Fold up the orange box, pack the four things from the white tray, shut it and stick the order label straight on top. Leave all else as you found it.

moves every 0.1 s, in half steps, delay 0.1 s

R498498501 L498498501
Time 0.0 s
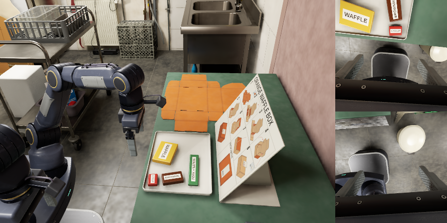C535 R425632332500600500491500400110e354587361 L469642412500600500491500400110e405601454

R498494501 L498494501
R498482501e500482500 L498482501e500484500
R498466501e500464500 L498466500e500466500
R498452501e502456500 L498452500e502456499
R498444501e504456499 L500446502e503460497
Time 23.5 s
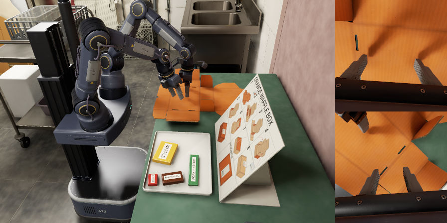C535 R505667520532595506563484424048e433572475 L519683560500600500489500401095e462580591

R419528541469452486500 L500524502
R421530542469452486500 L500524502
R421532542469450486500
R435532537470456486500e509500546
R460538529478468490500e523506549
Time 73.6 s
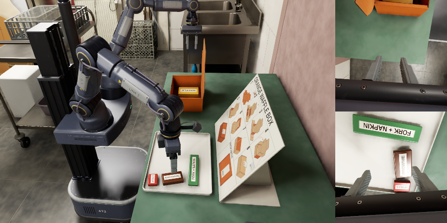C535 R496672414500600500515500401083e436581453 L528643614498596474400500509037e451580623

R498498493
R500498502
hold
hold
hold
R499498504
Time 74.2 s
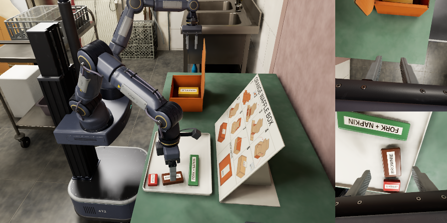C535 R496673410500600500516500401083e437583452 L528643614498596474400500509037e451580623

hold
hold
hold
R500520498500500500480
R501540496
R500542498
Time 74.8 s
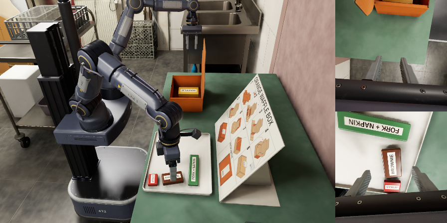C535 R496673410500600500516500401083e438583451 L528643614498596474400500509037e451580623

R500534500
R500530500
R498528500
R498516501
R498504501
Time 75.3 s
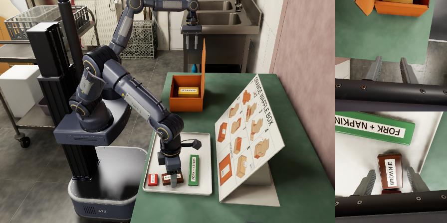C535 R496684410500600500516500401063e441587449 L528643614498596474400500509037e451580623

hold
hold
R498476500
R498454500
R498444501
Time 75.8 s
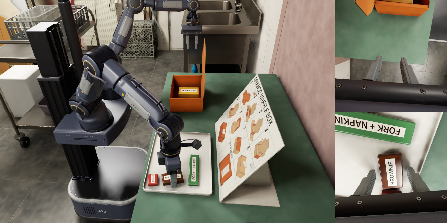C535 R496682409500600500516500401063e441586450 L528643614498596474400500509037e451580623

R498452501
R500470500
hold
hold
hold
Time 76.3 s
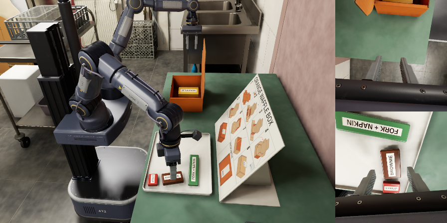C535 R496674410500600500516500401063e438584451 L528643614498596474400500509037e451580623

R503498503
R508498502
R506498501
hold
R500500502
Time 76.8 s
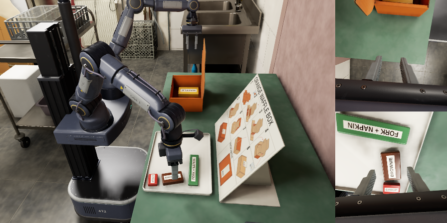C535 R498674410500600500516500401063e439584451 L528643614498596474400500509037e451580623

hold
R498504500
R498522500
R498544501
R498550501
R498542500
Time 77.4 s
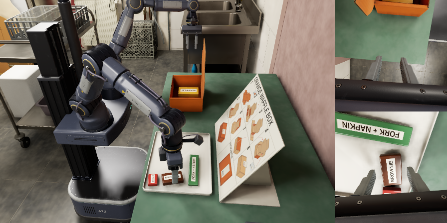C535 R498681410499600500516500401063e440586450 L528643614498596474400500509037e451580623

R498524500
hold
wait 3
R500500502500500500474
hold
hold
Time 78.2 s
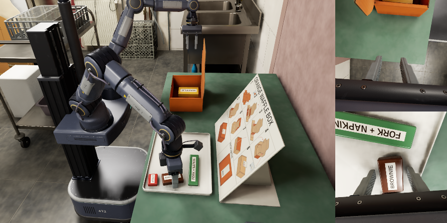C535 R498686410500600500516500401063e442588449 L528643614498596474400500509037e451580623

R498498500
hold
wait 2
R498498500500500500490
R498490500
R498480501
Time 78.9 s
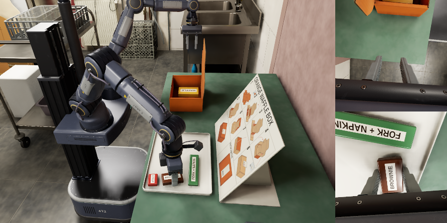C535 R498686410499600500516500401044e442588449 L528643614498596474400500509037e451580623

R500458508
R500432515
R504424542500502500500
R510442583500504500500
R514462613500506500500 L498500501500502500500
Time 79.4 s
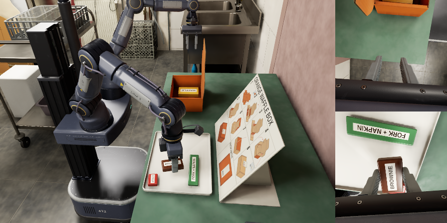C535 R499671417500600500514500401044e438582453 L528643614498596474400500509037e451580623

R515476619500508500500
R516480624500508500500
R514482621500508500500
R516482624502508500500
R516484624502508500500 L498498500
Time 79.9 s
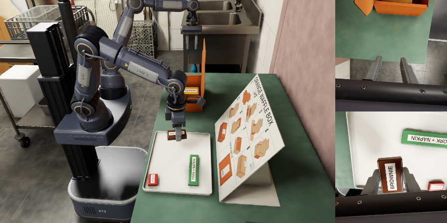C535 R503665450500600499507499400044e433575463 L528644614497596474401500510037e451580623

R515484626500508500500
R516482624500508498500
R516484622502506499500
R518488624502506500500e527500548
R521494621500506500500
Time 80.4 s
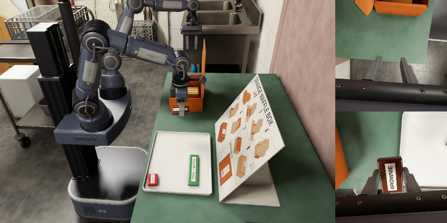C535 R508661484500600500500500400044e435573473 L528644614497596474401500510037e451580623

R525496620500506500500
R527500620502506500500
R528502623
R529504621500504498500 L498498500
R528504618500506498500
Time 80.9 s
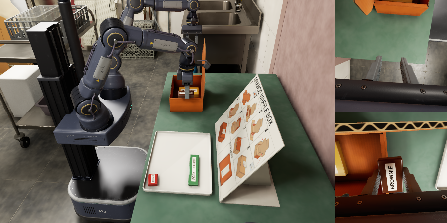C535 R516661518499600500495500400044e446576488 L528644615497596474401500510037e451580623

R524508607
R522514592502504499500
R513514561
R506506526
hold
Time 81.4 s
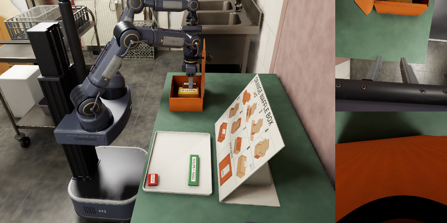C535 R522664542500600500491500400044e455584505 L528644615497596474401500510037e451580623

R497498497500500500500
hold
R499498498
R499512498
R499538498
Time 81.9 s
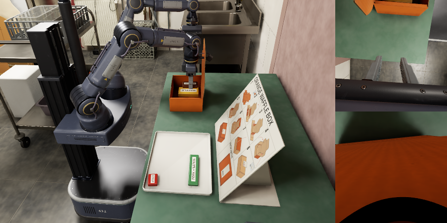C535 R522664542500600500491500400044e456584505 L528644615497596474401500510037e451580623

R499560498500502500500
R499568498
R496566499
R499552498
R499536498
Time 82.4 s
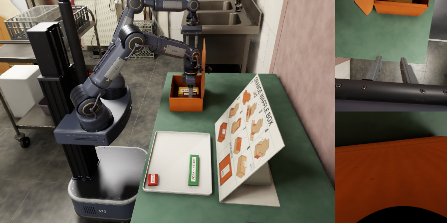C535 R522681542500600500490500400044e460588507 L528644615497596474401500510037e451580623

R498524500
R498514500
hold
hold
R499500498500500498510
R499500498500500498509
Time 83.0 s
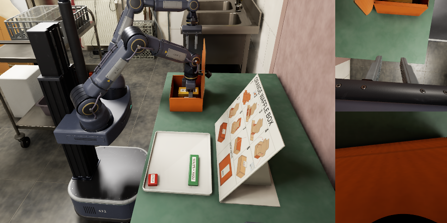C535 R522686542500600500490500400044e462590508 L528644615497596474401500510037e451580623

hold
hold
R498494500
R498470500
R498442500
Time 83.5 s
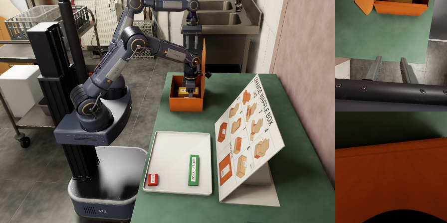C535 R522686541500600500490500400053e461590507 L528644615497596474401500510037e451580623

R496420499
R496412499
R499418498
R494436492
R475462461
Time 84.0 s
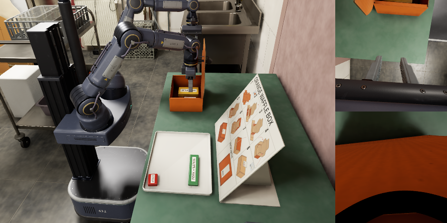C535 R522666542501600500490500400053e456584505 L528644615497596474401500510037e451580623

R455484427500498500500
R440496402
R436496395500498502500
R436496397498498501500
R437496397498498500500
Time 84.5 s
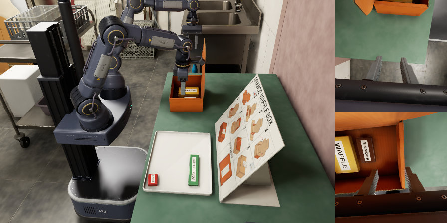C535 R510661522500600500492500400053e443575491 L528644615497596474401500510037e451580623

R437496393500498500500
R440496396
R446500389500498502500
R454506387
R466512384500496500500
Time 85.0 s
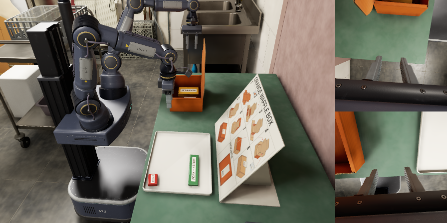C535 R495660496501600500493500400053e425569474 L528644615497596474401500510037e452580623

R474514382
R478516383498496501500
R481516382
R482516384500498500500
R481518382500498500500
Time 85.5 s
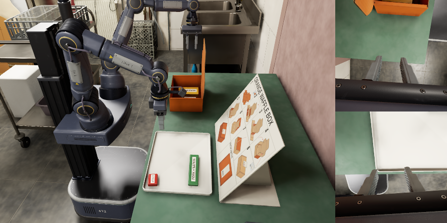C535 R487665461500600500497500400053e417570466 L528644614497596474401500510037e452580623

R481518382498496500500
R482516384498496500500
R482516384
R482518384500498500500
R480516385498496500500
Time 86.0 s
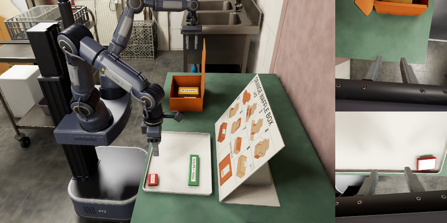C535 R482670429500600500499500400053e422573461 L528643614497596474401500510037e452580623

R484514403498496500500
R491508440
hold
hold
hold
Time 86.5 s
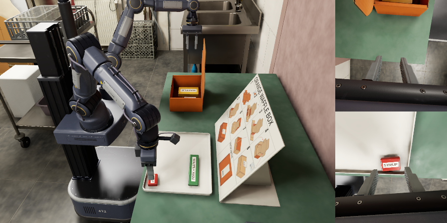C535 R479673408500600500502500400053e428577455 L528643614497596474401500510037e451580623

R498520501500500500503
R498540501
R497542503
R498534501
R498530501
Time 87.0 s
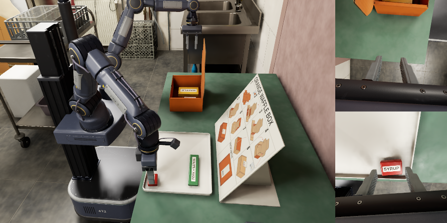C535 R479679408500600500502500400056e430579454 L528644614497596474401500510037e452580623

R500528502
R500516500
R498504500
hold
hold
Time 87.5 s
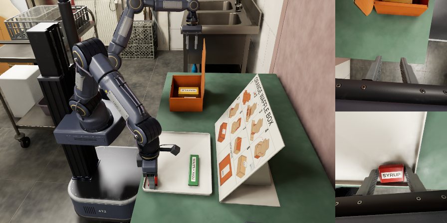C535 R479686409500600500502500400056e433581452 L528644614497596474401500510037e451580623

R500498502500500500484
hold
hold
hold
hold
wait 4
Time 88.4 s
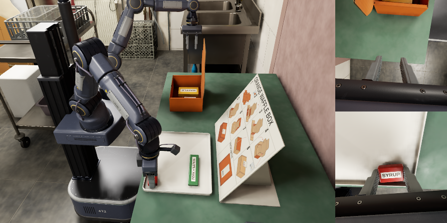C535 R479686409500600500502500400047e433581452 L528643614497596474401500510037e451580623

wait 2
R498498500500500500490
R498496500
R498486500
R498472501
R499448510
R502428523
R508434558500502500500
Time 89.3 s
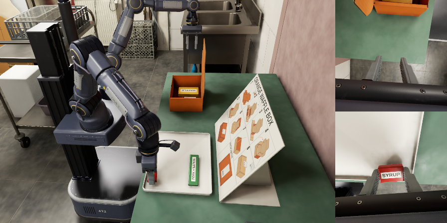C535 R479681409500600500502500400047e430578454 L528643614497596474401500510037e451580623

R512452592
R514468615500502500500
R515480617500504500500
R516484616
R515484617502504500500
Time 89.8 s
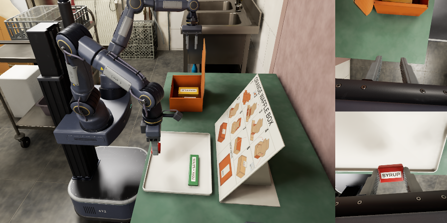C535 R483667434500600499499499400047e419572462 L528643614497596474401500510037e452580623

R515484619
R515484619500502500500
R515484617500504498500
R516486616502504499500
R517486618e525496531
